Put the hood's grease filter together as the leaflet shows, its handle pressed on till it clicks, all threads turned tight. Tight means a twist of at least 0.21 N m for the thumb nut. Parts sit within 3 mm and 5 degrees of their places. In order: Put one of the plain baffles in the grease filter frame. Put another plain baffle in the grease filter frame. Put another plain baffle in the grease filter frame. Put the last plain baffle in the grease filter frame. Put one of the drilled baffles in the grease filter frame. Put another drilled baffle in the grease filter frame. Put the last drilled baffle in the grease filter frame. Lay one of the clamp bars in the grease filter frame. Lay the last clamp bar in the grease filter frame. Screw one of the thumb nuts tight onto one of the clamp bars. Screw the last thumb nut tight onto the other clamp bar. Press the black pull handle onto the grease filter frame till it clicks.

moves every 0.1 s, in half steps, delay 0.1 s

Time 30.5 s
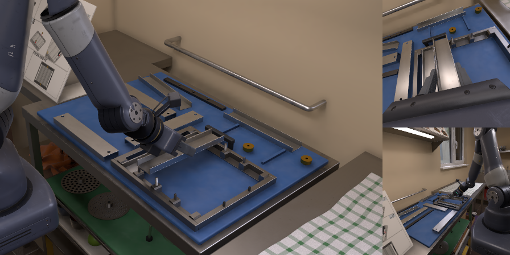C531 R506660485556565552568500427043e444542452

hold
hold
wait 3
R499498502
hold
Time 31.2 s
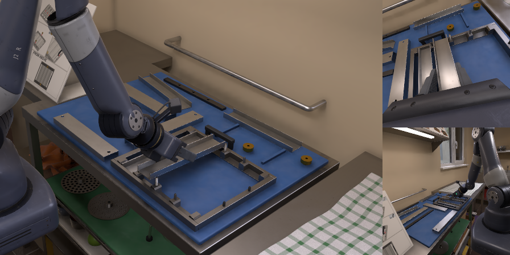C531 R506663485556565552568500426043e448544452

hold
R500500500
hold
hold
R500502500
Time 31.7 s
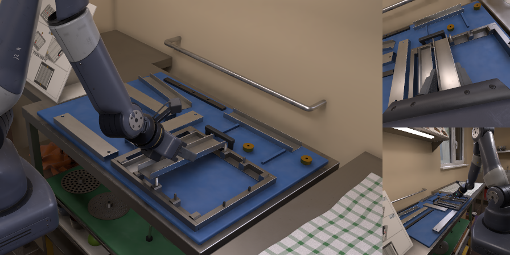C531 R506663485556565552568500426043e448544452

R500506500
R500508500
R500510500
R498512499
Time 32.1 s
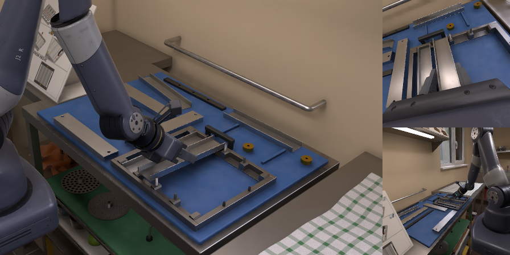C531 R506664485556565552568500426043e449545452

R498510499
R500508500
R503508504
R501508503501500498500
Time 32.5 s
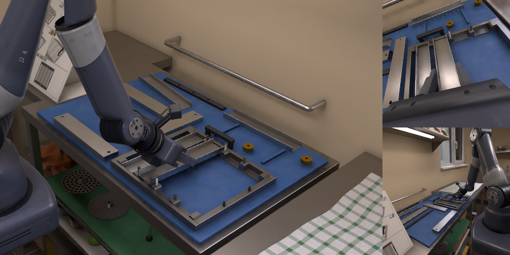C531 R506667486556565552567500426043e452547453

R500508500502500496500
R500510500504500497500
R498512499504500497500
R499508497
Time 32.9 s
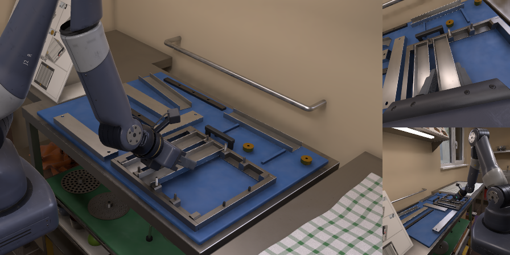C531 R506669486558562553567500426043e457549453

R499504497501500498500
R498502499500500500510
R498502499500500500509
hold
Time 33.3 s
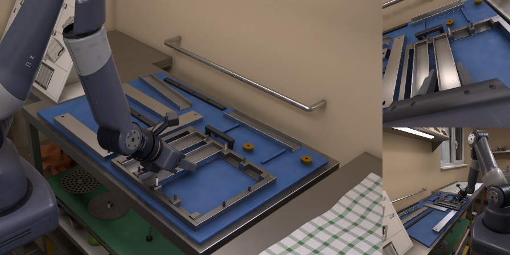C531 R506670486558562553568500426052e458550453

hold
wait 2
R499474502
R498450508500498500500
R493440532502486501500
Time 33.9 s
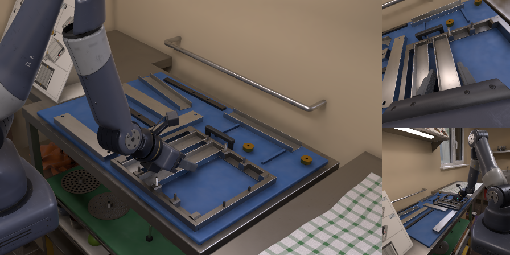C531 R506668486558562553568500426052e456549453

R490446564502474501510
R485460597501462498500
R481474619501452498500
R479488627503448499500
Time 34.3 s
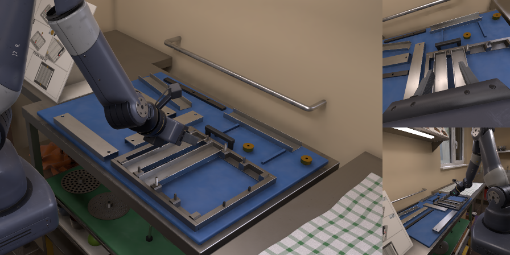C531 R504657498548561563579500439062e445543455

R476494628504446500500
R476498626504446500500
R475500628503446499500
R475500623503446499500
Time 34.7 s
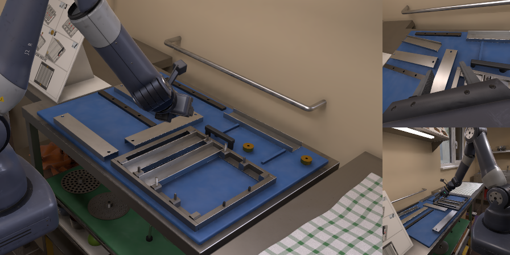C531 R500655526521560578597500474062e449546465

R475498623504446500500
R474500620504448502500
R474500619504448502500
R475504612504450502500
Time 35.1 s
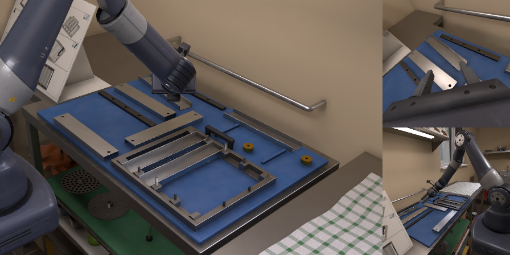C531 R494655553489559580599500513062e456555478

R477508604504452502500
R482512589504460502500
R485518573504468502500
R488524548504478502500
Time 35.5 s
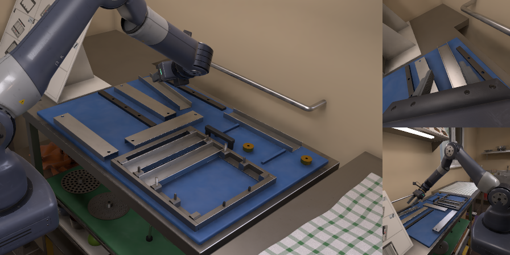C531 R490657575462557573589501546062e462568492

R493526528503486499500
R497516512
R496506503500498500500
hold
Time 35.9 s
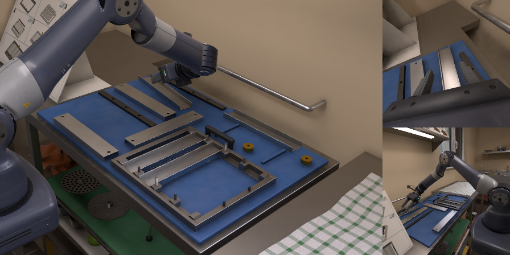C531 R488662583453556568583500556062e465577499

hold
R501498498
hold
R501504498502500501500
R500518500503500499500
R500528500
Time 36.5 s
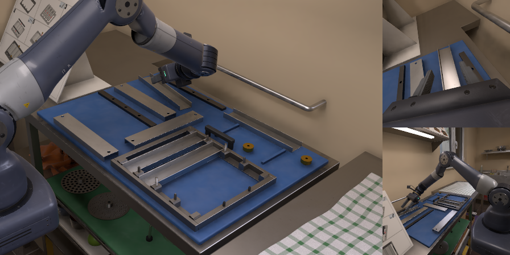C531 R488662583453556568582501557062e465578499

R498532499
R499528497
R499520497
R499510497
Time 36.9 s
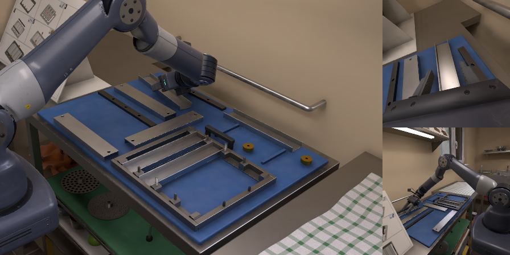C531 R488669583453556568582500557062e467582500

hold
R498500499
R498500499500500500470
hold
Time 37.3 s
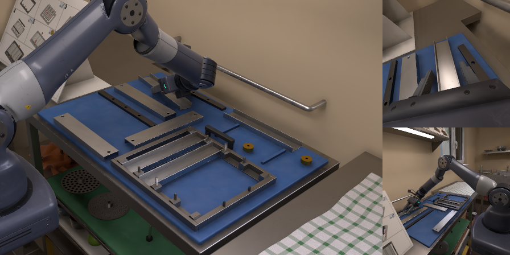C531 R488670583453556568582500557062e467583501

hold
hold
hold
hold
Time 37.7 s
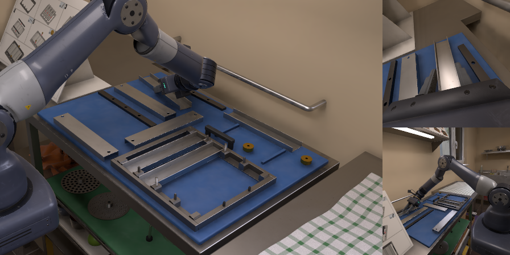C531 R488671584453556568582500557043e467583501

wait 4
R498498495
hold
hold
hold
R501472498
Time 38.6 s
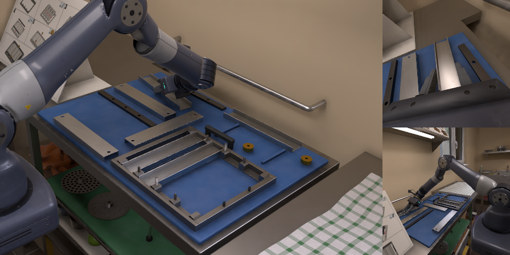C531 R488671583453556568582500557043e467582500

R499444497
R501420489500504500500
R505414476500510500500
R516420443500522500500
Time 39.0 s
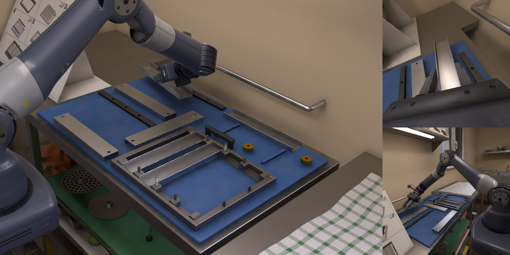C531 R489656581456556570584500554043e463572496

R524436412500532500500
R527460391500540500500
R531480384498544499500
R531492380497546501500
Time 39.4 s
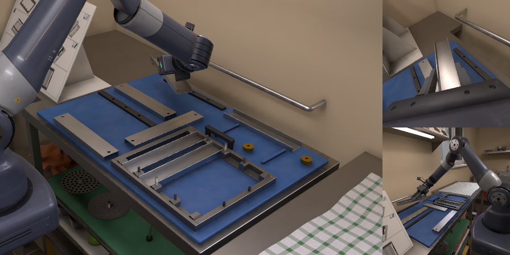C531 R494647563474556579595500531043e458559484

R531498380497546501500
R532500378498546499500
R532500378498544499500
R533500376497546501500
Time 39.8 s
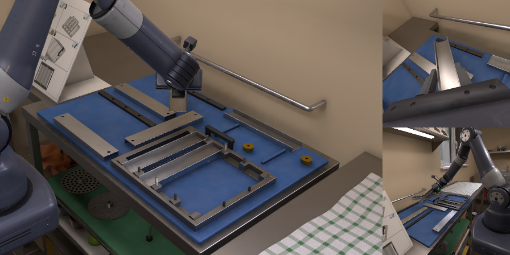C531 R501646537502557582600500497043e451548468

R533500374497548501500
R533500374498546499500
R533500374498546499500
R533502374497546501500
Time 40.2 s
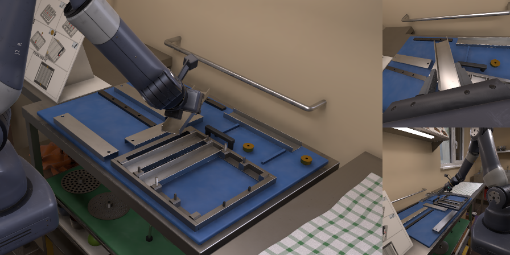C531 R507646510529558576593500464043e445543457

R532508373499548502500
R531518380499544502500
R527528393497540501500
R522544417498530499500
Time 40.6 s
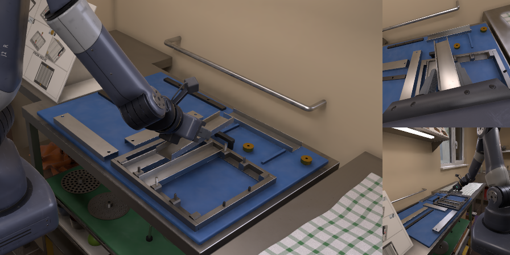C531 R514649484552559562576501435043e441541448

R515554445498520499500
R509554471500510500500
R502546490
R500526500
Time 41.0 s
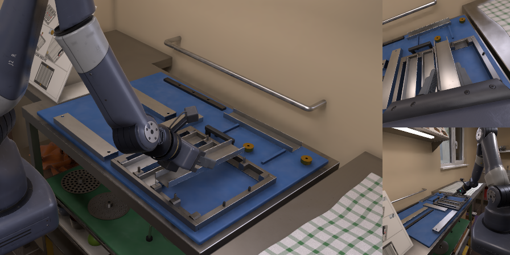C531 R516660474559559555567500426043e450545444

hold
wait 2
R500500500
hold
R501500503
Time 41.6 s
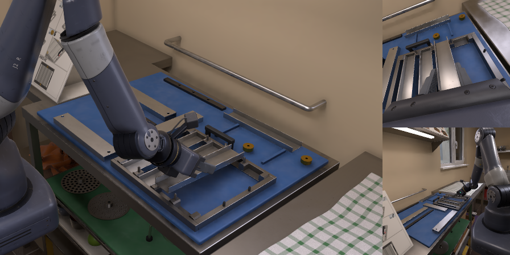C531 R517662474559559555567500426043e454548444

R500502504497500501500
R501506503
R499508502500500500500
R498510499
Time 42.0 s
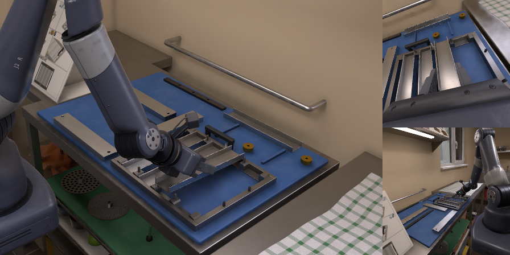C531 R517664474559560554567500426043e455548444

R498508499
R500508500
R500508500
R500508500
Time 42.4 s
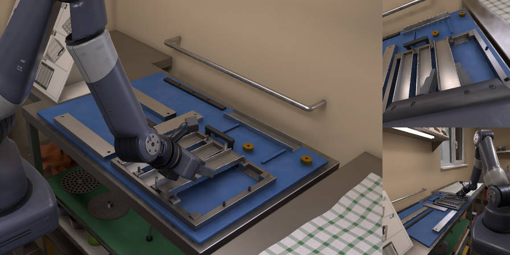C531 R517666474559560554567500426043e457550444

R502508501501500498500
R502508501
R500508500504500497500
R500510500504500497500
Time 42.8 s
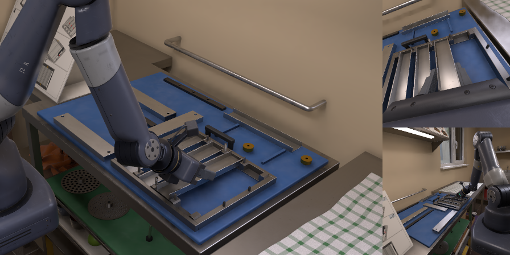C531 R517667474560559554567500426043e459551444

R500510500502500496500
R498508499502500496500
hold
R497502501500500500510
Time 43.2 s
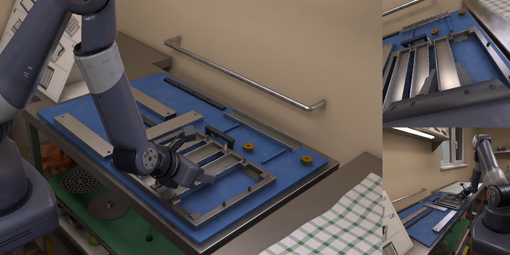C531 R517669474561556556567500426043e463554443

R497502501500500500509
R500500500
hold
hold
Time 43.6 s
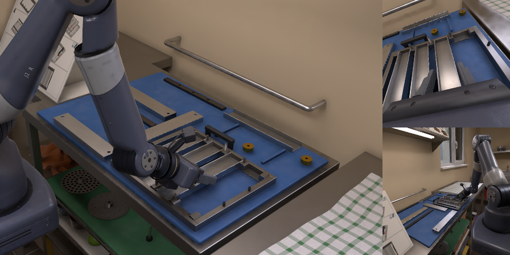C531 R517670474561556556567500426052e463554443

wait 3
R499500502
R498500504
hold
hold
R500476500499500502500
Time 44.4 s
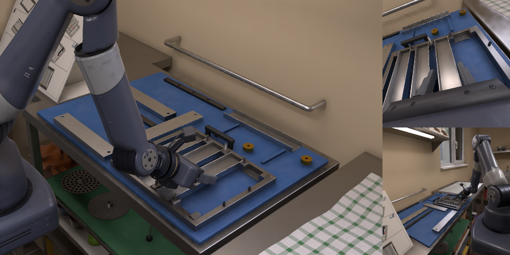C531 R517670475561556556567500426052e463554443

R503450504498502504500
R516440523494508508500
R531450546489518515510
R544466561486528520500
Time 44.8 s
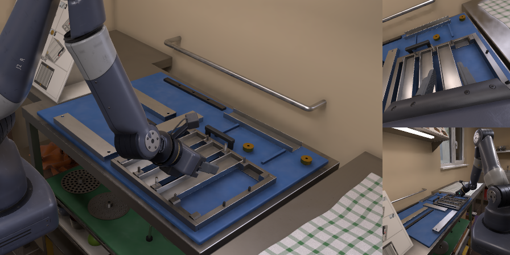C531 R518662477561559553565500424052e454547446

R550480568485538522500
R551490569488548521500
R549496565492554516500
R539498552497550512500
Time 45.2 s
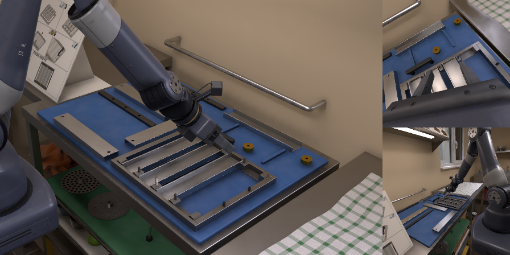C531 R529657491562573529543500409062e447544460

R530498539499542506500
R530498534500540500500
R532498540499546497500
R540498550499556493500
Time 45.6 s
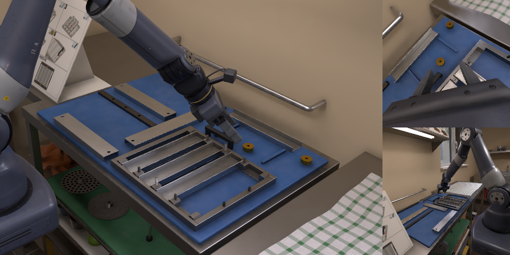C531 R537657501564577507510501400062e450548471

R544498556497562488500
R546498557495562482500
R543498554492556479500
R541500553490552480500
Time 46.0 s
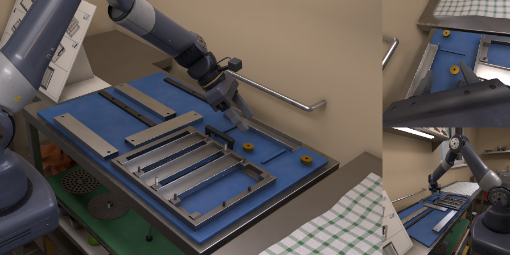C531 R546656513566571476467500406062e456560487

R537502549489544481500
R532506544490538484500
R524512534491528487500
R517520524494520490500
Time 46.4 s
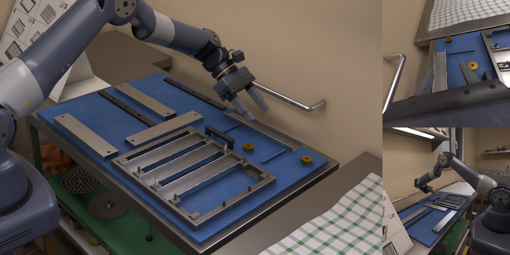C531 R554657524562559449436500423062e464581503

R511516514
R505506504498502499500
hold
hold
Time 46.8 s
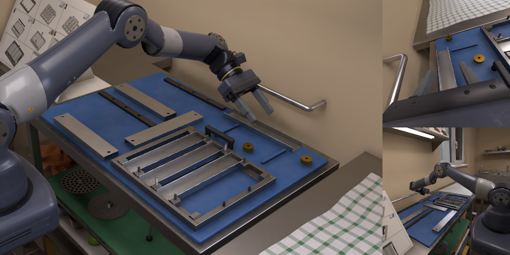C531 R557661528559555441429500429062e467594508

hold
hold
R500496496
hold
R500498496
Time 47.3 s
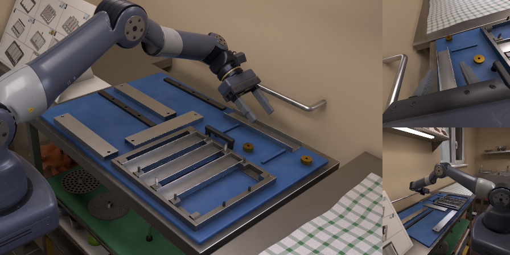C531 R557660528559555441430500429062e467594508

hold
hold
R505502503504502502500
R512508508506504505500
R511516505
